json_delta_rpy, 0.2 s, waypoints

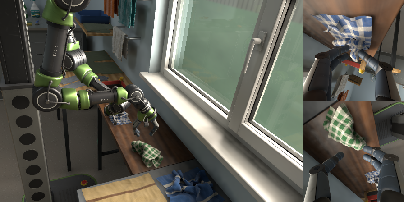R 395 -232 122, 3 9 -100, -94 34 0, 47, tips 0 -33 145, 12 32 146, -12 31 147. L 348 91 43, 39 64 -66, -92 29 -26, 22, tips 0 21 145, 12 -18 146, -12 -19 146. Base. Camera -32 -1077 822, 41 78 -48, 91 -41 10

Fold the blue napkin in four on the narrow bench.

{"right": {"position": {"x": 0.1, "y": -0.1, "z": -0.1}, "thumb": {"thumb_x": 0.0, "thumb_y": -0.1, "thumb_z": 0.0}, "index": {"index_x": 0.0, "index_y": 0.3, "index_z": 0.5}, "middle": {"middle_x": 0.0, "middle_y": 0.0, "middle_z": -0.1}}, "left": {"position": {"x": 0.2, "y": 0.1, "z": 0.0}, "grip": 0.20, "thumb": {"thumb_x": 0.0, "thumb_y": 1.0, "thumb_z": 0.0}, "index": {"index_x": 0.0, "index_y": -3.4, "index_z": 0.8}, "middle": {"middle_x": 0.0, "middle_y": -2.1, "middle_z": 0.4}}, "base": {"forward": 0.2, "left": -0.1, "turn_left": 0.0}}
